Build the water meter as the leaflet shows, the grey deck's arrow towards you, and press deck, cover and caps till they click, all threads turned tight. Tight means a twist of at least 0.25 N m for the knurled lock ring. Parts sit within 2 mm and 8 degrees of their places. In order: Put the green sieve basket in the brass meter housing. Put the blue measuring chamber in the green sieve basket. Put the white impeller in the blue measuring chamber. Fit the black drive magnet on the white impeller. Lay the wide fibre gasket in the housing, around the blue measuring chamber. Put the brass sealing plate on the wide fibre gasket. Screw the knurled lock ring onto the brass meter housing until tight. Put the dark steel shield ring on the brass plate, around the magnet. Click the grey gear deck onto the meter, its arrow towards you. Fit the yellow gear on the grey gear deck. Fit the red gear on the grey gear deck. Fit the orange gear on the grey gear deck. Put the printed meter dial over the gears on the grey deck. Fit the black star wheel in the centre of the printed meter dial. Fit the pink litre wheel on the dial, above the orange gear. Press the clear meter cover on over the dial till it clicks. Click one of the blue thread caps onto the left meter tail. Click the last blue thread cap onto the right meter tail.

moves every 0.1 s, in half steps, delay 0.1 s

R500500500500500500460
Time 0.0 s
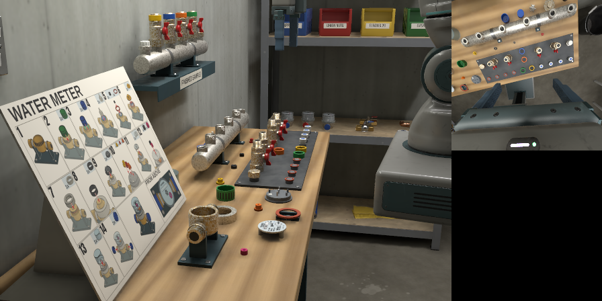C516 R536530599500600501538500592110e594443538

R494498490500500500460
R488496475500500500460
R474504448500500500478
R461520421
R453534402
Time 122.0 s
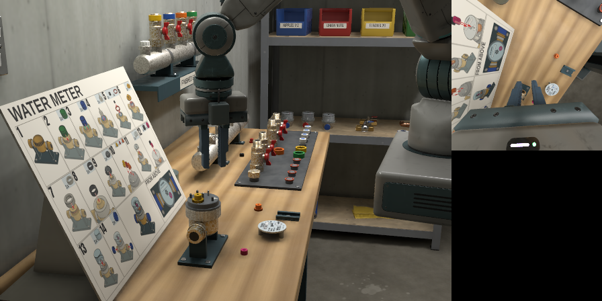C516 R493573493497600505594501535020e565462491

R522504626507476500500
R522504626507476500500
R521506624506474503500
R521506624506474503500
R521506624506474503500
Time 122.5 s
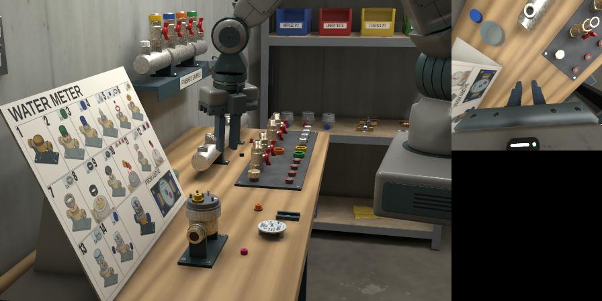C516 R499574527494599510583500556020e566456507

R519506625506472503500
R519506625505472504500
R520506622505472504500
R520506622505472504500
R520506622506472506500
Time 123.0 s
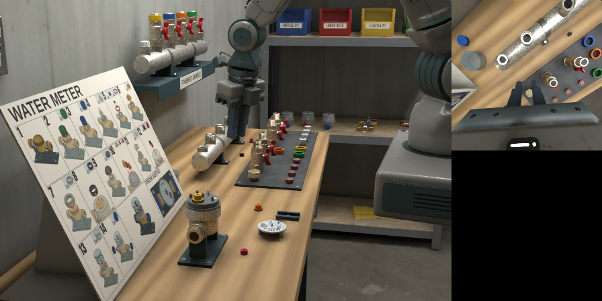C516 R504576557487599511567500574020e566453525

R519506625506472506500
R518506623505474504500e503506577
R518506623503474505500e505508580
R520506622503474505500
R521506624503476505500
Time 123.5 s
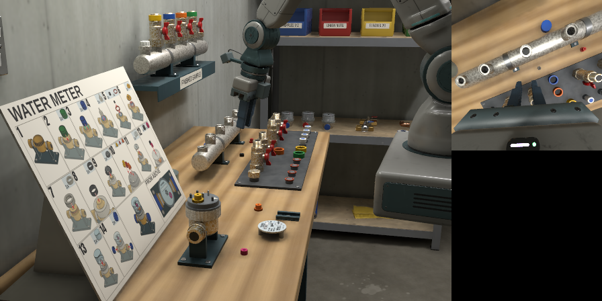C516 R509577590480597511547500588020e567455546

R520508622503476505500
R520508622503478505500
R519512621501480506500
R518522615501480506500
R513542594502484503500
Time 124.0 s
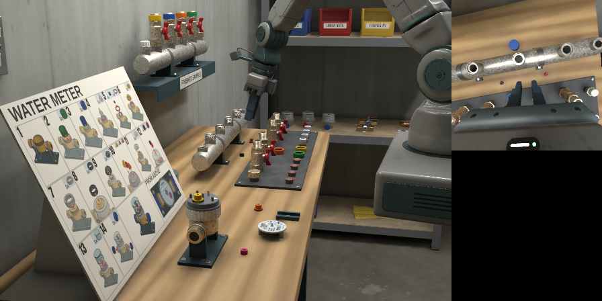C516 R514582625473596508527500596020e572463571

R506554566502488503500
R500548532501492502500
R499532510501496502500
R498516501
R500508500
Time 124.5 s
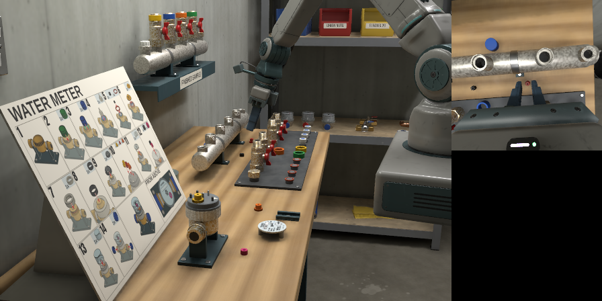C516 R514591632471595507522500597020e572471582

R500502500
hold
hold
R500500500
hold
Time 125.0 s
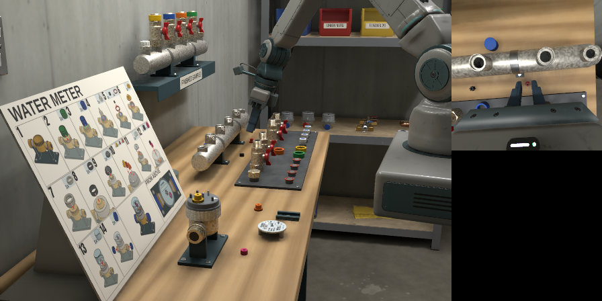C516 R514591632471595507523500597020e572471582

hold
R498508501
R499518503
R499524503
R498526501499500498500
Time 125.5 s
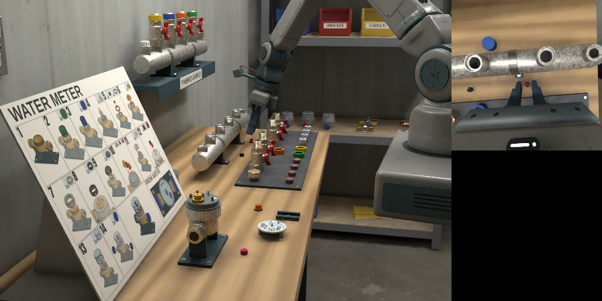C516 R514594632471595507523500597020e571473584

R498520501
R498514501
R500506500
hold
R499500498500500500488
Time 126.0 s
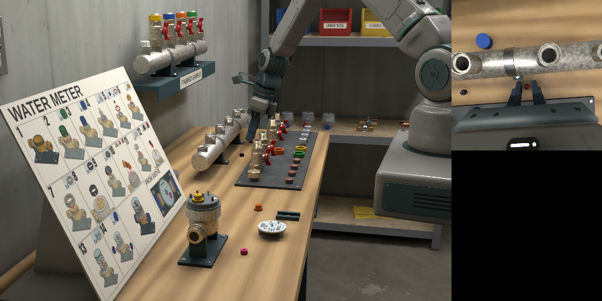C516 R514598632472596506523500597020e570475585

hold
R500500500
hold
hold
hold
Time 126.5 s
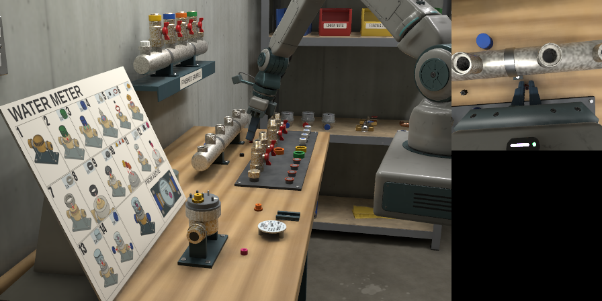C516 R514598632472596506523500597009e569475585

R502478499
R506454494500502500500
R506428471500508500500
R502418443500516500500
R494432413500520500500
